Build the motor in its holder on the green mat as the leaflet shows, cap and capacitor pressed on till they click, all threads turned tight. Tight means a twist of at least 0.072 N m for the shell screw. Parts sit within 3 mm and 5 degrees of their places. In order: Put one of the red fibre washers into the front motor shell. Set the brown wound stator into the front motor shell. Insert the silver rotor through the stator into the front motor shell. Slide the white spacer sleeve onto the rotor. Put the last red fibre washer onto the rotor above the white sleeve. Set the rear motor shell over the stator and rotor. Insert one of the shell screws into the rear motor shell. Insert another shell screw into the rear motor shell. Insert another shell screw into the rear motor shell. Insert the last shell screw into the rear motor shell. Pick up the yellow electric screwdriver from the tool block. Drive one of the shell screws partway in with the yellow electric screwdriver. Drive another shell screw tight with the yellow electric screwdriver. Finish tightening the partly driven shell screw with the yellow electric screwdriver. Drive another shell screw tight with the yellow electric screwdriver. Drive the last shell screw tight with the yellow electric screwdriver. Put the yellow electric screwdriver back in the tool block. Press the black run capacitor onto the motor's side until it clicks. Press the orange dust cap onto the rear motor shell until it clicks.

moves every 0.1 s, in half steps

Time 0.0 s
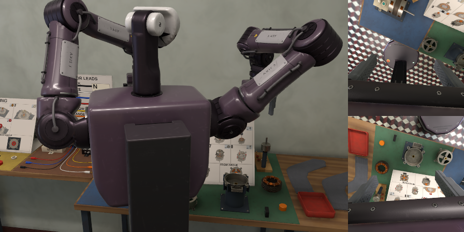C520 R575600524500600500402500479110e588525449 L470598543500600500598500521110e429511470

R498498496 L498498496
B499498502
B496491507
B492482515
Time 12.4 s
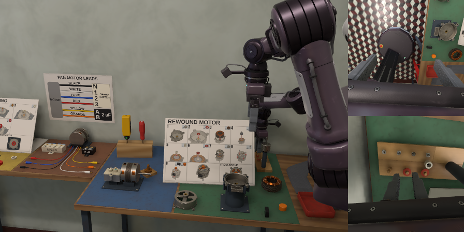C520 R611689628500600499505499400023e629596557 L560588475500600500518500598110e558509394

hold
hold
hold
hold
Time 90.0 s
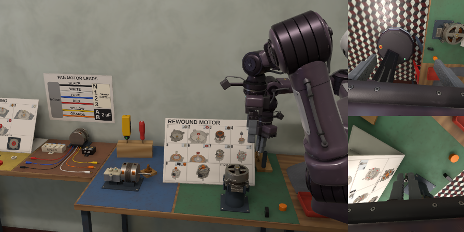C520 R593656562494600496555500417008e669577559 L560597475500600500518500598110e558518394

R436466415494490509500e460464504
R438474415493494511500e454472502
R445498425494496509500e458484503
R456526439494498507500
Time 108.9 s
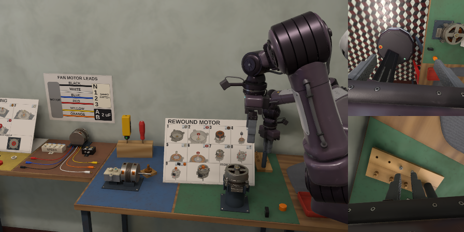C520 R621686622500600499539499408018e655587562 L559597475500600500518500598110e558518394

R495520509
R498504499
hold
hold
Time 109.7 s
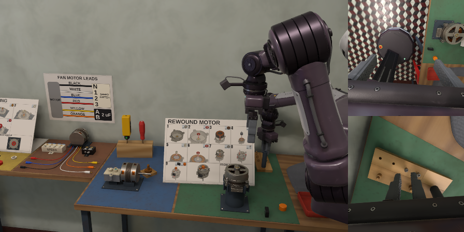C520 R620689624500600500539500408018e651589562 L560597475500600500518500598110e558518394

hold
R501496496
hold
hold
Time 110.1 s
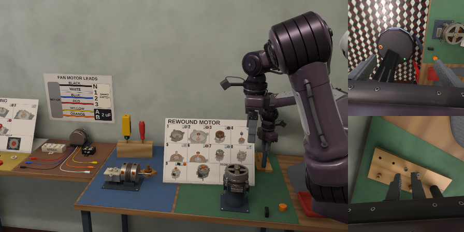C520 R620689624500600500539500408018e652589562 L560597475500600500518500598110e558518394

R501510496
R502522494
R501522496
R503518497
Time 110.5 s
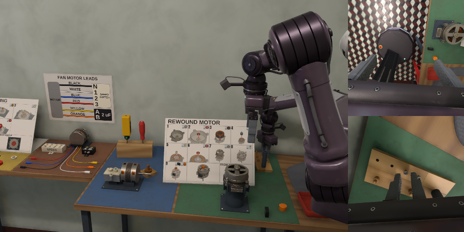C520 R620693624500600500539500408018e650591562 L560597475500600500518500598110e558518394

R501514496
R501510496
hold
R501500496
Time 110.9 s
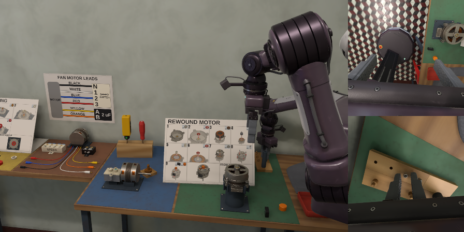C520 R620696624500600500539500408018e650593562 L560597475500600500518500598110e558518394

R501498496500500500495
hold
hold
R501496496500500500495
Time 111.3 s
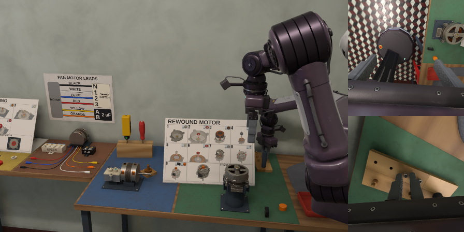C520 R620696624500600500539500408010e649593562 L560597475500600500518500598110e558518394

R501496496500500500496
R501498496500500500497
R501498496
hold
R501498496500500500497
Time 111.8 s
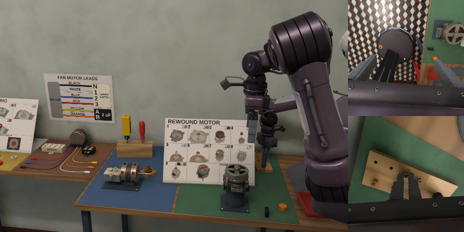C520 R620696624500600500539500408008e649593562 L560597475500600500518500598110e558518394

hold
hold
R501476496
R501456496
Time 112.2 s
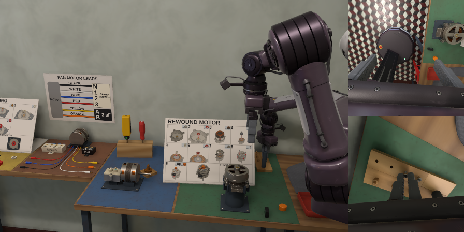C520 R620693624500600500539500408008e650592562 L560597475500600500518500598110e558518394

R501444496
R502442494
R504444485500490500500
R509448473501478498500
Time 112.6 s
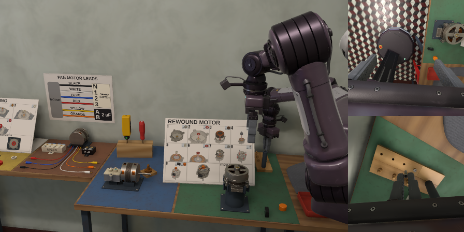C520 R620681622500600500544500410008e655586562 L560597475500600500518500598110e558518394

R516454455501460498500
R516460434500444500500
R502466414499442502500
R485468403500444500500
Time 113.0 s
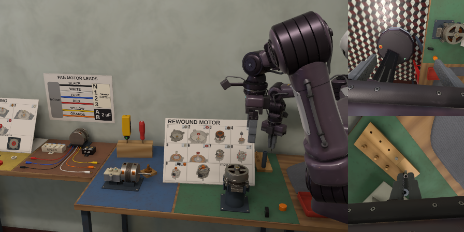C520 R622673607500600500575500434008e672582559 L560597475500600500518500598110e558518394

R469472401500450500500
R458476400498458499500
R454478401498464499500
R451478404498466499500
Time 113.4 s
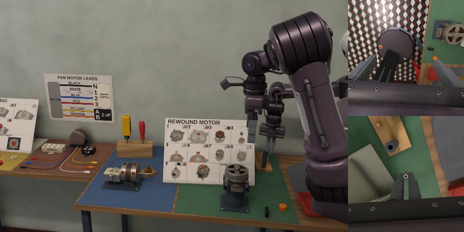C520 R612667586500600501592500462008e678583557 L559597475500600500518500598110e558518394

R451478404498466499500e482482506
R451478404498466499500
R451476404500468500500
R452478402500468500500
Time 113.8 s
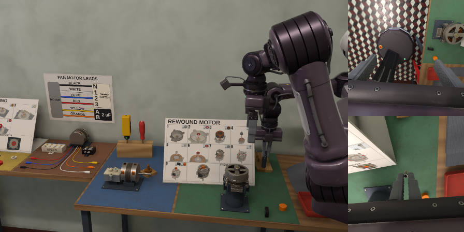C520 R601663565500600501599500487008e673580558 L560597475500600500518500598110e558518394

R451476404498466499500
R449474406498464499500e440460509
R448472407498462499500e432452505
R448470409500460500500e428442497
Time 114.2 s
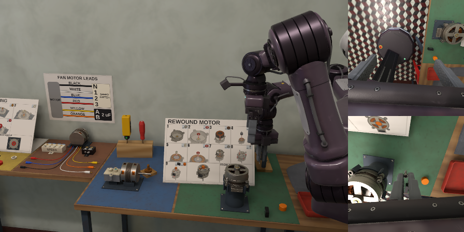C520 R591658547501600500599499511008e661572560 L560597475500600500518500598110e558518394

R447466411499456502500e424444490
R447462413498452501500e423452486
R444468415498450499500e417446478
R446478422500452500500e417452472
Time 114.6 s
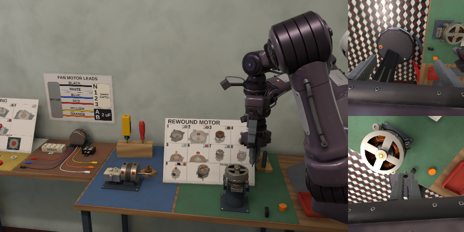C520 R578650526500600501587499550008e643560556 L560597475500600500518500598110e558518394

R462506442500466500500e435480481
R478534465498480499500
R491544485
R499538498499498502500
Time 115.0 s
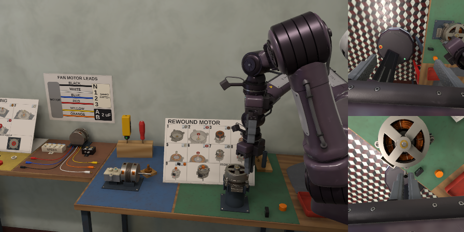C520 R573657520501600500579499561008e632559554 L559597475500600500518500598110e558518394

R502522501e495522509
hold
hold
hold
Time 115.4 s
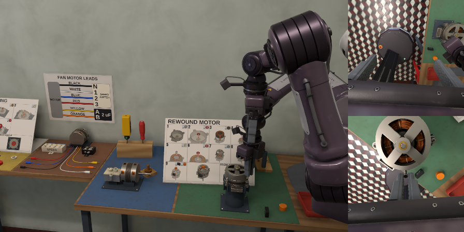C520 R573659520500600500579500561008e632561555 L560597475500600500518500598110e558518394

hold
R501504498
R502508499
R502510499
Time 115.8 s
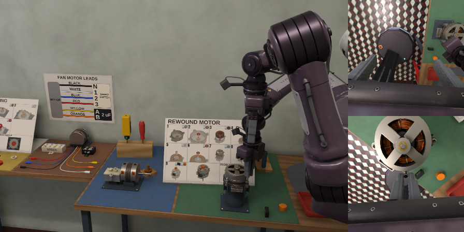C520 R573660520500600500579500561008e631562555 L560597475500600500518500598110e558518394

R502510499
R501510498
R501510496
R501510496
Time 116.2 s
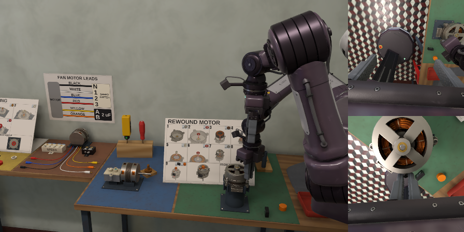C520 R573663520500600500579500561008e631563555 L560597475500600500518500598110e558518394

R501508498
R501508498
R502510499
R502510499
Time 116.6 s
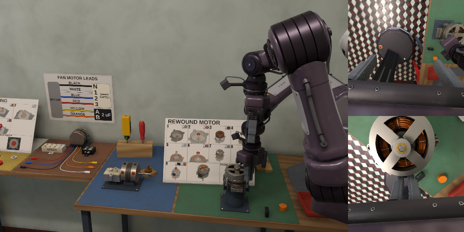C520 R573666520500600500579500561008e630564555 L560597475500600500518500598110e558518394

R501506498
R501502498
R501500498499500502507
hold
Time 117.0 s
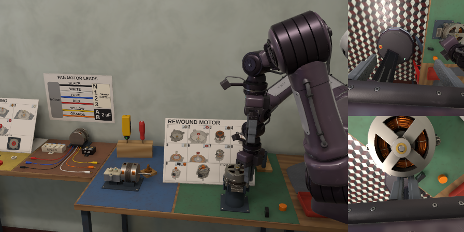C520 R573666520500600500579500561008e630565556 L560597475500600500518500598110e558518394

hold
hold
hold
hold
hold
